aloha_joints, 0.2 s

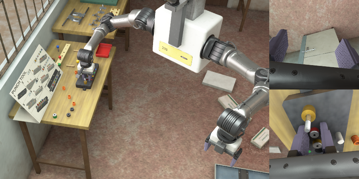R joints -26 59 8 118 -124 87 -9, 301 -474 39, 0 0 -100, 48 -87 0, 25. L joints 123 53 -119 63 108 -98 6, 577 511 436, 0 0 -100, 0 100 0, 94. Torso joints 366. Base. Camera 1327 685 1428, -57 -44 -70, -62 78 2
[2.153, 0.925, -2.069, 1.100, 1.880, -1.710, 0.111, 1.00, -0.447, 1.034, 0.148, 2.062, -2.163, 1.512, -0.159, 0.27, 0.366, 0.000, 0.000, 0.000]

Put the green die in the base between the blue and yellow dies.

[2.153, 0.925, -2.069, 1.101, 1.880, -1.709, 0.112, 1.00, -0.458, 1.051, 0.180, 2.084, -2.138, 1.531, -0.149, 0.33, 0.366, 0.000, 0.000, 0.000]
